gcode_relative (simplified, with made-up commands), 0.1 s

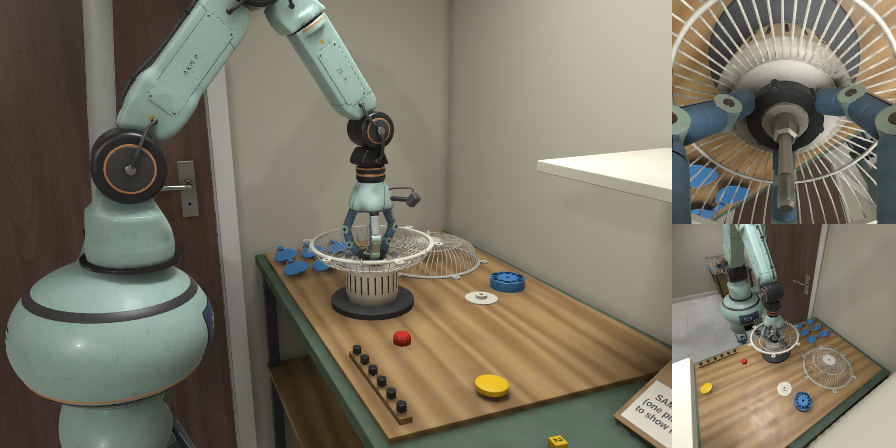R 437 31 129, 0 0 -100, -96 -28 0, 47, tips 0 -31 146, 28 16 146, -28 16 146. Base. Camera 19 -992 494, 31 91 -27, 94 -33 -3

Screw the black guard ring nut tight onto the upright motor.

G91 G1 X0.0 Y-0.5 Z0.4 A0.0 B0.0 C0.0 S33.3
M100 (thumb) 0.0 -14.5 6.1
M100 (index) 15.5 8.9 8.6
M100 (middle) -15.0 10.0 9.0
